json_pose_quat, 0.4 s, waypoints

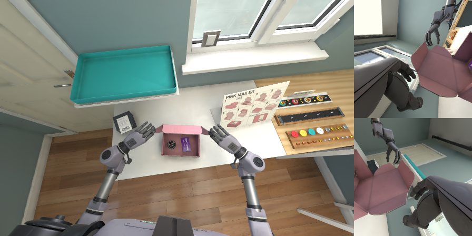R 403 -178 990, 73 42 -53, 4 75 65, 50, tips 15 14 124, 23 79 125, 5 79 125, -14 80 122, -35 80 110. L 375 179 990, 79 -30 -53, -16 74 -66, 50, tips 15 -14 124, 23 -79 125, 5 -80 125, -14 -79 122, -35 -80 110. Base. Head 7 69. Camera 215 7 1644, 36 4 -93, 12 -99 0
{"right": {"position": [0.403, -0.178, 0.990], "rotation": [0.368, 0.159, 0.861, 0.312], "gripper": 0.050, "thumb": [0.015, 0.014, 0.124], "index": [0.023, 0.079, 0.125], "middle": [0.005, 0.079, 0.125], "ring": [-0.014, 0.080, 0.122], "little": [-0.035, 0.080, 0.110]}, "left": {"position": [0.375, 0.179, 0.990], "rotation": [0.390, -0.226, 0.846, -0.283], "gripper": 0.050, "thumb": [0.015, -0.014, 0.124], "index": [0.023, -0.079, 0.125], "middle": [0.005, -0.080, 0.125], "ring": [-0.014, -0.079, 0.122], "little": [-0.035, -0.080, 0.110]}, "base": [0.000, 0.000, 0.000], "head": [0.121, 1.201]}

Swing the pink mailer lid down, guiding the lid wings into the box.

{"right": {"position": [0.417, -0.179, 0.992], "rotation": [0.289, 0.286, 0.848, 0.340], "gripper": 0.049, "thumb": [0.015, 0.015, 0.125]}, "left": {"position": [0.388, 0.182, 0.992], "rotation": [0.314, -0.352, 0.823, -0.317], "gripper": 0.051, "index": [0.023, -0.079, 0.124], "middle": [0.005, -0.080, 0.126], "ring": [-0.014, -0.080, 0.122]}}
